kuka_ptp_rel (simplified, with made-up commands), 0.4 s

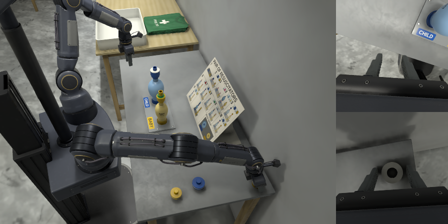R joints 31 74 12 38 -36 43 7, 682 -489 738, 33 -12 -94, -34 -94 0, 62. L joints 0 18 -25 105 -14 51 -16, 402 378 942, 0 0 -100, 0 -100 0, 42. Torso joints 508. Base. Camera 94 -796 1749, 30 63 -72, 90 -44 -1

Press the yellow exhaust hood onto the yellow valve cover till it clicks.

R: GRIP(31.7)
